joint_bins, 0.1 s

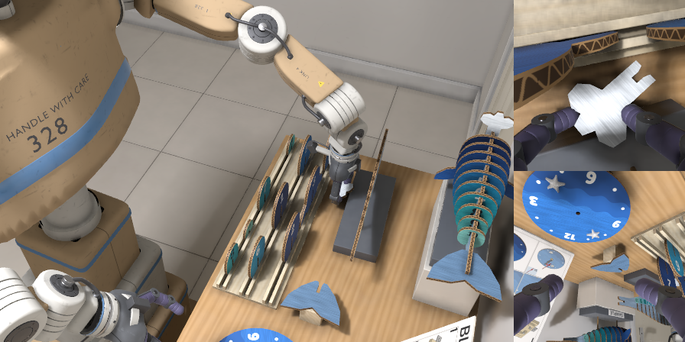R joints 105 59 -123 130 -28 -20 11, 402 -193 203, 46 49 -75, -73 68 0, 59, tips 0 -38 146, 0 37 147. L joints 80 11 -125 35 -63 12 28, 504 345 28, 3 20 -98, 7 98 20, 34, tips 0 26 146, 0 -25 146. Torso joints 564. Base. Camera 678 -532 1007, -28 63 -73, 91 41 0

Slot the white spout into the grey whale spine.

128 128 128 128 128 128 128 120 128 128 128 128 128 128 128 128 128 128 128 128 128 38 128 128 128 128 128 128 128 128 128 128
